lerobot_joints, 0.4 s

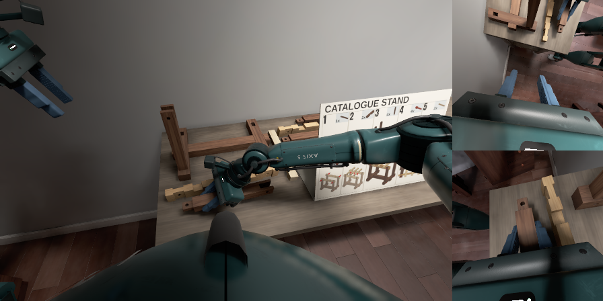R joints 76 25 -108 101 -81 34 -42, 360 58 851, -16 63 -76, 97 24 0, 32. L joints 98 70 -77 97 107 -101 -48, 441 346 1127, 5 -25 -97, -98 -19 0, 43. Torso joints 423. Base. Head 0 48. Camera 108 0 1349, 67 0 -74, 0 -100 0
{"right_j1.pos": 75.6, "right_j2.pos": 25.5, "right_j3.pos": -108.2, "right_j4.pos": 100.5, "right_j5.pos": -80.8, "right_j6.pos": 33.9, "right_j7.pos": -41.8, "right_grip.pos": 29, "left_j1.pos": 98.3, "left_j2.pos": 69.8, "left_j3.pos": -76.8, "left_j4.pos": 96.5, "left_j5.pos": 107.3, "left_j6.pos": -100.7, "left_j7.pos": -47.7, "left_grip.pos": 39, "t1.pos": 423.3, "forward.pos": 0.0, "left.pos": 0.0, "turn_left.pos": 0.0, "pan.pos": -0.1, "tilt.pos": 47.9}

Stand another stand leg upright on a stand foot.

{"right_j1.pos": 92.6, "right_j2.pos": 24.5, "right_j3.pos": -110.0, "right_j4.pos": 105.1, "right_j5.pos": -83.0, "right_j6.pos": 50.1, "right_j7.pos": -29.5, "right_grip.pos": 0, "left_j1.pos": 98.3, "left_j2.pos": 69.8, "left_j3.pos": -76.8, "left_j4.pos": 96.6, "left_j5.pos": 107.2, "left_j6.pos": -100.7, "left_j7.pos": -47.7, "left_grip.pos": 39, "t1.pos": 423.3, "forward.pos": 0.0, "left.pos": 0.0, "turn_left.pos": 0.0, "pan.pos": -0.2, "tilt.pos": 47.8}
